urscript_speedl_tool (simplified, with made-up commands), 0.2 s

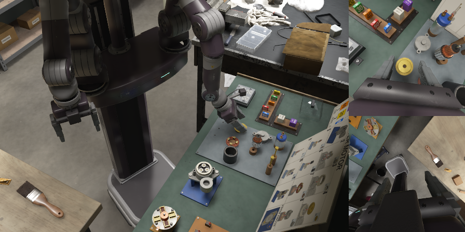R -308 764 667, 0 100 0, -93 0 -37, 94. L 240 1072 958, 61 79 -4, -5 -1 -100, 65. Base. Camera 1119, -3 73 68, 100 4 0

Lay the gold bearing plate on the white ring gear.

right: speedl(in_tool([0.000, 0.000, 0.000, 0.00, 0.00, 0.00]), a=5)
right: rq_move(0)
left: speedl(in_tool([0.000, -0.002, 0.004, 0.00, 0.00, 0.00]), a=5)
left: rq_move(80)
set_base([0.000, 0.000, 0.00])
